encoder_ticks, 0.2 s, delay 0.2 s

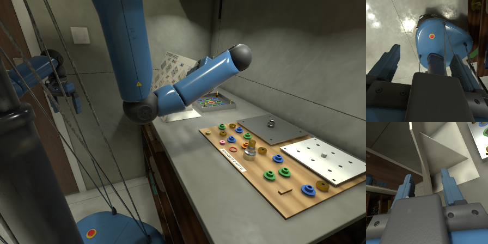R joints 49 -2 120 71 -114 -36, 404 -295 208, 51 73 -44, 54 -68 -50, 50. L joints 15 -30 135 0 -105 -1, 243 260 46, 0 0 -100, 25 -97 0, 94. Torso joints 743. Base. Camera -293 -485 377, 84 29 -46, 33 -94 1
2608,2022,3413,2860,755,1642,50,2221,1710,3579,2047,853,2037,94,743,0,0,2048

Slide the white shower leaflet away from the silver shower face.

2605,2026,3405,2872,754,1634,50,2220,1710,3579,2046,853,2038,94,743,0,0,2048
